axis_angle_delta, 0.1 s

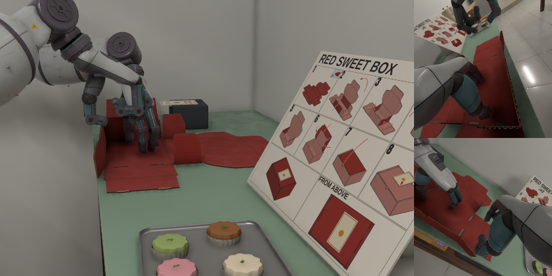R 666 9 109, 1 1 -100, 100 6 2, 26, tips 24 26 133, 25 90 135, 8 54 93. L 723 202 22, 0 0 -100, -29 96 0, 84, tips 22 -5 153, 30 -109 154, 6 -109 154. Base. Camera 616 -917 318, 25 94 -25, 97 -25 0

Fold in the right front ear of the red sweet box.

right position: -4.7 -0.6 -0.6; rotation: -0.53 0.36 -0.77 2.0; thumb: 0.1 0.0 0.0; index: 0.0 0.0 0.0; middle: 0.0 0.0 0.0
left position: -0.2 0.2 -1.6; rotation: 0.53 0.85 -0.04 0.8; gripper: 8.3; thumb: 0.0 -0.1 0.0; index: 0.0 0.0 0.0; middle: 0.0 -0.1 0.1
base: 0.0 0.0 0.0
